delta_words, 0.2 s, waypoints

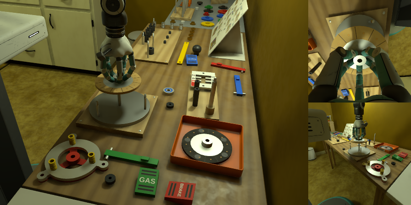R -114 458 824, 0 100 1, -27 -1 96, 26, tips 0 -21 146, 21 -7 147, 12 17 146, -13 17 147, -20 -7 146. Camera 613, 1 56 83, 100 -2 0

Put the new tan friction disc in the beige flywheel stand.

R up 1 away 1 tipaway 0 close 15t500512493i481507489m488484490r514486490l517504491
